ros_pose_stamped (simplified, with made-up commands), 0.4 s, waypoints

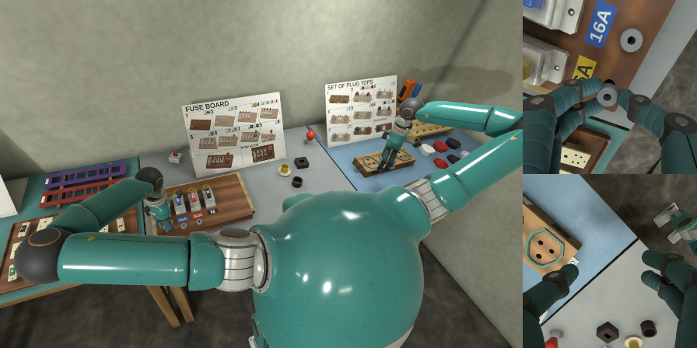R 302 -443 172, 1 -1 -100, -74 67 -1, 63, tips 0 -40 145, 12 39 147, -12 40 147. L 340 386 64, 1 0 -100, -94 -34 -1, 12, tips 0 14 145, 12 -15 146, -12 -13 146. Base. Camera -220 305 856, 63 -28 -72, -35 -93 6
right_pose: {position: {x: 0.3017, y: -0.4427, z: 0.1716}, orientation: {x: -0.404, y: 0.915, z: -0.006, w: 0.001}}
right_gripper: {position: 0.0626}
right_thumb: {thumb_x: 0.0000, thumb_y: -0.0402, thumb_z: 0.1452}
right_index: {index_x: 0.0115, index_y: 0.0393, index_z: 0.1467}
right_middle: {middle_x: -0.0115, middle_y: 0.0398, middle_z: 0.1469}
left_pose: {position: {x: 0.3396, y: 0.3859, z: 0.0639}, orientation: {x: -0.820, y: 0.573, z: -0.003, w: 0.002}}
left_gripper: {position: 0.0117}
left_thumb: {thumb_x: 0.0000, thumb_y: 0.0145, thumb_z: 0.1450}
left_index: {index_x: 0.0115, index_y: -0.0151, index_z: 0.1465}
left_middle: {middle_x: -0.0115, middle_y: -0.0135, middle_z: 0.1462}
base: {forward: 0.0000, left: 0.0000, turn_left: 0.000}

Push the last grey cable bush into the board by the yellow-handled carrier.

right_pose: {position: {x: 0.3017, y: -0.4429, z: 0.1716}, orientation: {x: -0.404, y: 0.915, z: -0.006, w: 0.001}}
right_gripper: {position: 0.0632}
right_thumb: {thumb_x: 0.0000, thumb_y: -0.0409, thumb_z: 0.1454}
right_middle: {middle_x: -0.0115, middle_y: 0.0397, middle_z: 0.1470}
left_pose: {position: {x: 0.3396, y: 0.3858, z: 0.0618}, orientation: {x: -0.817, y: 0.577, z: -0.003, w: 0.003}}
left_gripper: {position: 0.0000}
left_thumb: {thumb_x: 0.0000, thumb_y: 0.0028, thumb_z: 0.1402}
left_index: {index_x: 0.0115, index_y: -0.0043, index_z: 0.1426}
left_middle: {middle_x: -0.0115, middle_y: -0.0050, middle_z: 0.1433}
base: {forward: -0.0002, left: 0.0000, turn_left: 0.000}
